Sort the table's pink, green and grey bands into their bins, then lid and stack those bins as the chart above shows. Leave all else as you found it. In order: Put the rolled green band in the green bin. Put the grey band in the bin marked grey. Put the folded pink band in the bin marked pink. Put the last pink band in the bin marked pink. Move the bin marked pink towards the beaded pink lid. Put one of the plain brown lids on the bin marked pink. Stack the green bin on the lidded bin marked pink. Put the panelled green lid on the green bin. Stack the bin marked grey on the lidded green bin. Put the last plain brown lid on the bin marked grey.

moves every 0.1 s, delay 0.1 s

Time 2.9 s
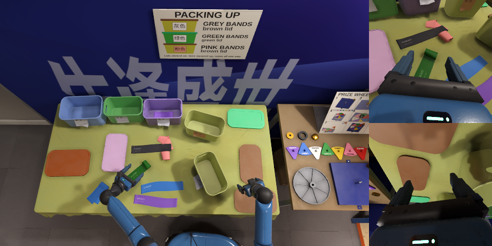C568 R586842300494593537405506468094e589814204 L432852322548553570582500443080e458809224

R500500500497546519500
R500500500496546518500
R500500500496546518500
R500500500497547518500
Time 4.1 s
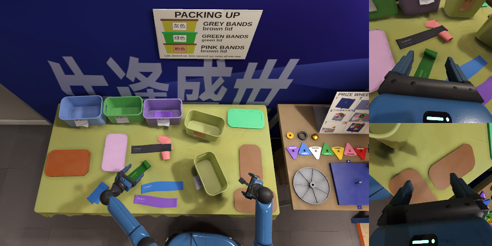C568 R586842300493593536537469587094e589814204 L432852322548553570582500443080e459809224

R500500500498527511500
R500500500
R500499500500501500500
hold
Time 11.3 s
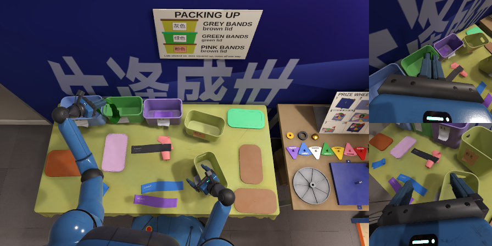C568 R514814309445562557572500569094e518814211 L398781395556559558572500431006e392791300

hold
hold
hold
hold
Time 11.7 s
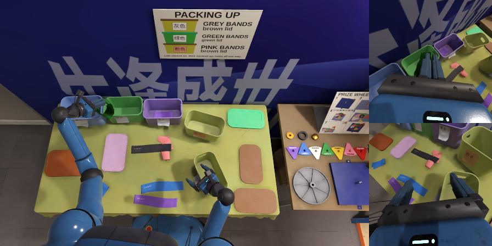C568 R513814310445562556572500569094e518814211 L397781395556559558572500431006e392791300

hold
hold
hold
hold
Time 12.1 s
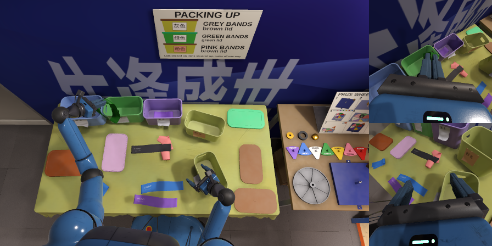C568 R513814310445562557572500569094e518814211 L398781395556559558572500431006e392791300

L503500509
L506499519
L509499528
L510500533
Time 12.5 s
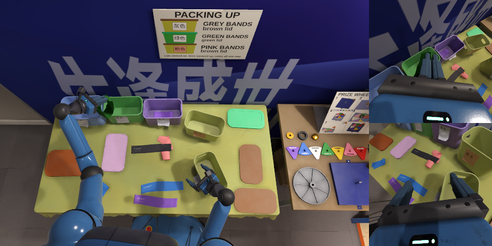C568 R513814310445562557572500569094e518814211 L399781401556559558572500431006e392789303

L509500529
L506500521
L503499510
hold
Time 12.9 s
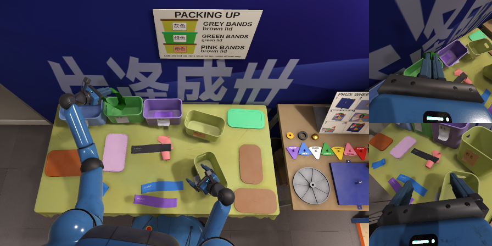C568 R513814310445562556572500569094e518814211 L403781412556559558572500431006e394782310

hold
hold
hold
hold
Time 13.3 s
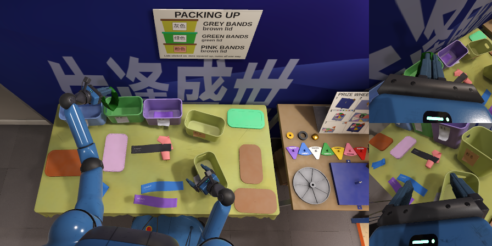C568 R513814310445562557572500569094e518814211 L403781412556559558572500431006e394782310

L500500500
hold
hold
hold
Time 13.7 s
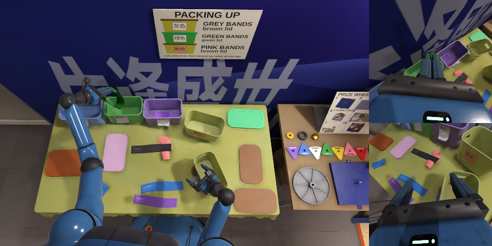C568 R513814310445562556572500569094e518814211 L403781412556559558572500431006e394782310

hold
hold
hold
hold
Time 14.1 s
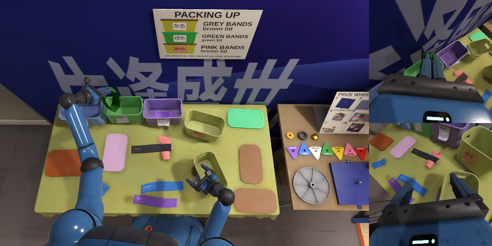C568 R513814310445562556572500569094e518814211 L403781412556559558572500431006e394782310

hold
hold
hold
hold
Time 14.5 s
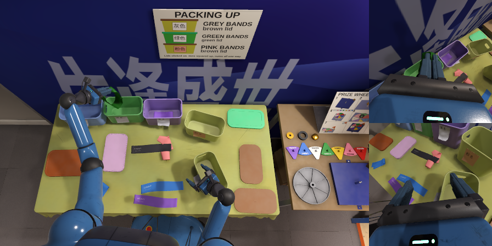C568 R513814310445562556572500569094e518814211 L403781412556559558572500431006e394782310

hold
hold
hold
hold
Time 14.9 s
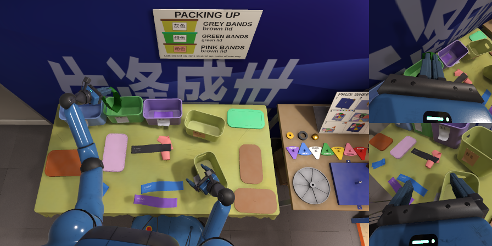C568 R513814310445562556572500569094e518814211 L403781412556559558572500431006e394782310

hold
hold
hold
hold
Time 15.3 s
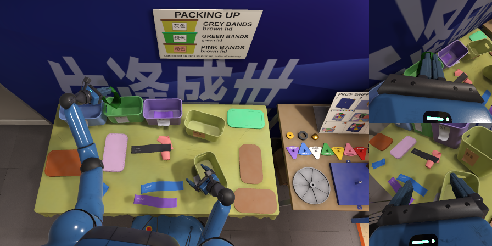C568 R513814310445562556572500569094e518814211 L403781412556559558572500431006e394782310

hold
hold
hold
hold
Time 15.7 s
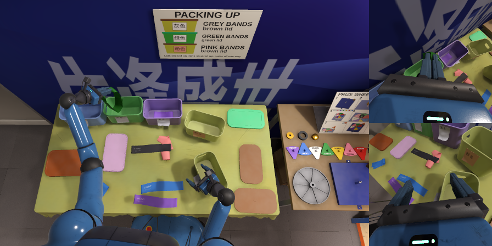C568 R513814310445562556572500569094e518814211 L403781412556559558572500431006e394782310

hold
hold
hold
hold
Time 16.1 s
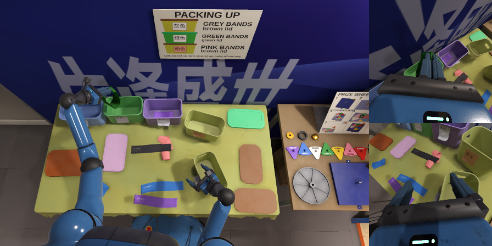C568 R513814310445562556572500569094e518814211 L403781412556559558572500431006e394782310

hold
hold
hold
hold
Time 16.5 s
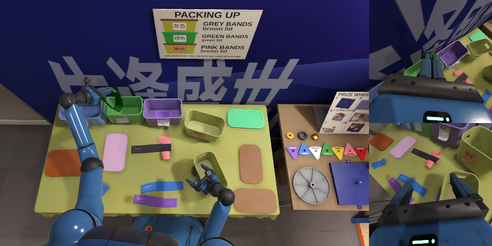C568 R513814310445562556572500569094e518814211 L403781412556559558572500431006e394782310

hold
hold
hold
hold
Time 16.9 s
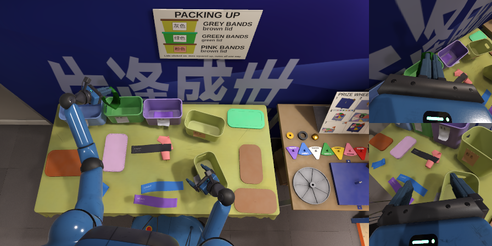C568 R513814310445562556572500569094e518814211 L403781412556559558572500431006e394782310

hold
hold
hold
hold
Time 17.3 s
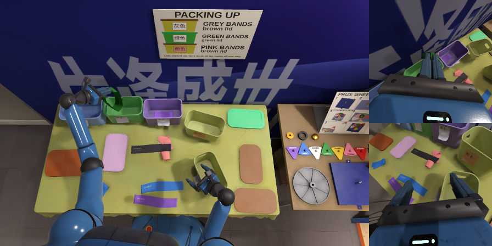C568 R513814310445562556572500569094e518814211 L403781412556559558572500431006e394782310

hold
hold
hold
hold
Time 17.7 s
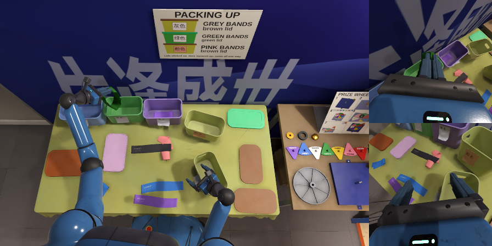C568 R513814310445562556572500569094e518814211 L403781412556559558572500431006e394782310

hold
hold
hold
hold
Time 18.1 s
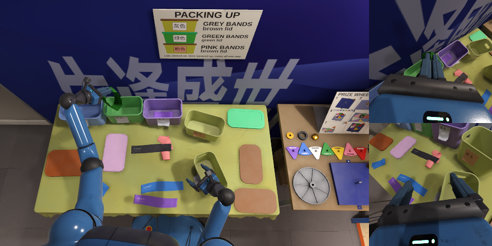C568 R513814310445562556572500569094e518814211 L403781412556559558572500431006e394782310

hold
hold
L500512500
L500526501
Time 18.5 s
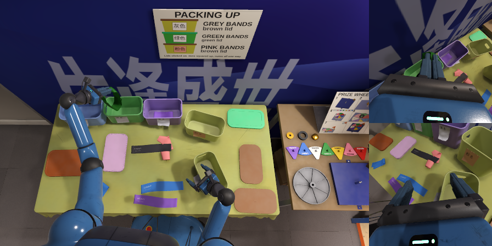C568 R513814310445562556572500569094e518814211 L403781412556559559572500431006e394782310

L500538502
L500544502499500501500
L500547501
L501545501
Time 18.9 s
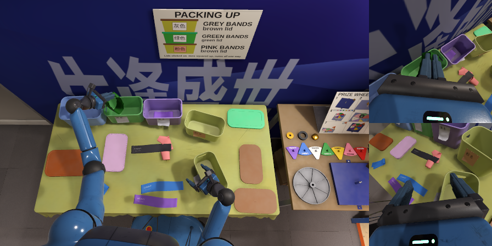C568 R513814310445562556572500569094e518814211 L403799413555560558572500431006e395786307

L501543500499500501500
L501541500
L501542501
L502541501500500501500
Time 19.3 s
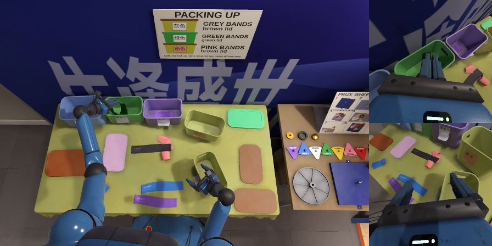C568 R513814310445562557572500569094e518814211 L403818413555561557572500431006e397789304

L501534501
L501526501
L500513500
hold
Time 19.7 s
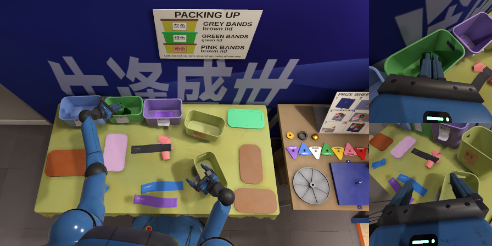C568 R513814310445562556572500569094e518814211 L404832414555561557572500431006e397788305

L500500499
L500500500499500500500
hold
hold
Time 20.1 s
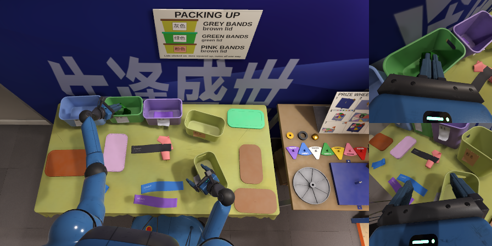C568 R513814310445562557572500569094e518814211 L404833414554562557572500431006e397788305

hold
hold
hold
hold
hold
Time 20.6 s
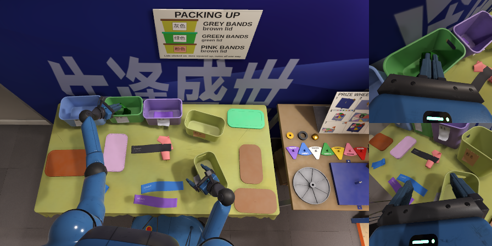C568 R513814310445562556572500569094e518814211 L404833414554562557572500431006e397788305

hold
L500499500500500500540
L500499499500500500540
L500500499500500500540
L500500500500500500540
L500500500500500500540
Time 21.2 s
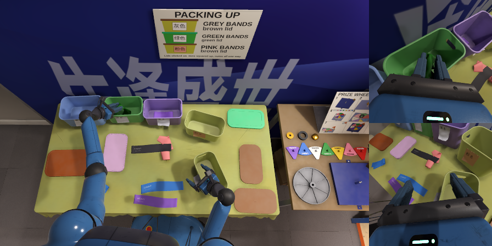C568 R513814310445562556572500569094e518814211 L404833414554562557572500431031e397788305

L500500500500500500540
L500500500500500500540
L500499500500500500536
hold
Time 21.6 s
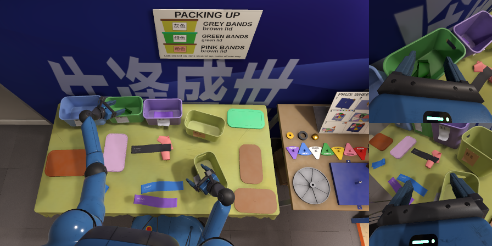C568 R513814310445562556572500569094e518814211 L404833414554562557572500431079e397788305

hold
L499496499
L497486496
L495479494
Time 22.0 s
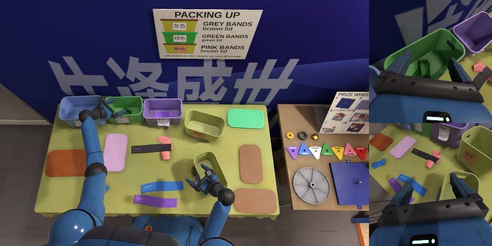C568 R513814310445562556572500569094e518814211 L403831414554562557572500431093e397788305

L494477494
L495481495
L498491497
L500498499
